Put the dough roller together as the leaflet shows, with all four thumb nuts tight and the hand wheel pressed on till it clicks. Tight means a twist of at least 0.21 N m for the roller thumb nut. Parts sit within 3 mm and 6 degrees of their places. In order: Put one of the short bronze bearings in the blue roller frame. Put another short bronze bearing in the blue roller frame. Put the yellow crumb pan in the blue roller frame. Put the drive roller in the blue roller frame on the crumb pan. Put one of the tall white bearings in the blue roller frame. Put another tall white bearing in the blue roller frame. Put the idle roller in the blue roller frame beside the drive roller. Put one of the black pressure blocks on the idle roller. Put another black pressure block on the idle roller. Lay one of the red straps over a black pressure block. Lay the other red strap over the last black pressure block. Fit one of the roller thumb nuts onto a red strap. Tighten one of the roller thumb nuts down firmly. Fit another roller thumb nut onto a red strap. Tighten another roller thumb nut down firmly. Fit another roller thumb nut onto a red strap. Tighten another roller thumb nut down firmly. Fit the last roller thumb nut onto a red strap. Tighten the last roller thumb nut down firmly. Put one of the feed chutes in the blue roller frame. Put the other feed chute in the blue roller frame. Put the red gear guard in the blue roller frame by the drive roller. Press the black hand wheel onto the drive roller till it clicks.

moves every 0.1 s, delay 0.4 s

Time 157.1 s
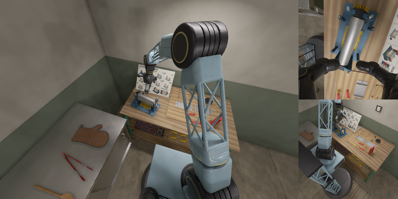C552 R502667409495599489533512594035t500470658i530625657m500528660r470624657e538531324 E517552

R560522474500542498500
R560522473500542498500
R559522474500542498500
R559522474500542498500
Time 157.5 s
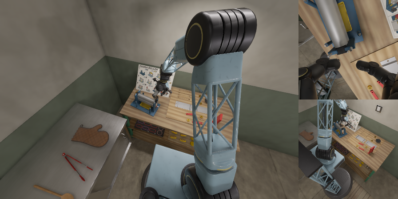C552 R527676397491599496583510555034t500470658i530625657m500528660r470625657e545525318 E517552

R559523474499541498500
R559523473499541498500
R559523474499542498500
R559523474498542498500
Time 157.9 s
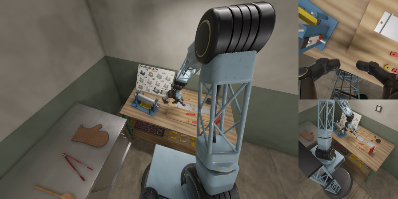C552 R552685386492600502600508495034t500470658i530625657m500528660r470625657e550523316 E517552

R558523474498543498500
R557523475498544498500
R553522477498545499500
R547521479498544499500
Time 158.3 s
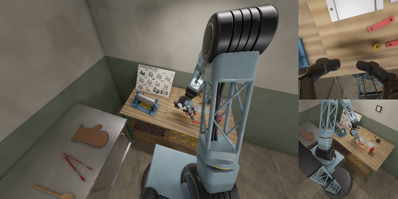C552 R577695375496600504577506437034t500470658i530625657m500528660r470625657e556526320 E517552

R542521481498535499500
R538522483498525499500
R528522488499515500500
R515520494500508500500
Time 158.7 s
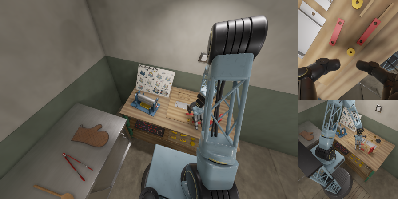C552 R601704364499600503521503402034t500470658i530625657m500528660r470625657e564532329 E517552

R506513497
R502507499
hold
hold
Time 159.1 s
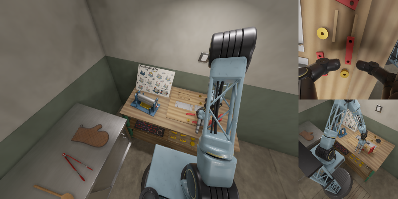C552 R616713357500600500480500402034t500470658i530625657m500528660r470625657e572541336 E517552

hold
hold
R501502499
R501503499
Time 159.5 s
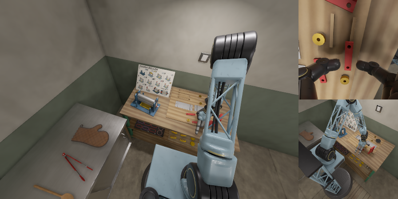C552 R618716356501600501478501403034t500470658i530625657m500528660r470625657e575543338 E517552

R500505499
R500507499
R500507499499500500500
R501507500
R500507500
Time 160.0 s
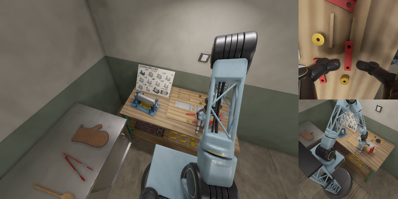C552 R618717356501600501478501403034t500470658i530625657m500528660r470625657e576543338 E517552

R501507499
R501507499
R500507499
R501507500
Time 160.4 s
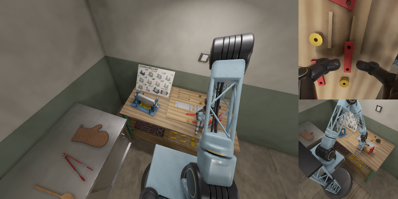C552 R618719356501600500478500403034t500470658i530625657m500528660r470625657e576545340 E517552

R502507500
R501506500
R500505500
hold
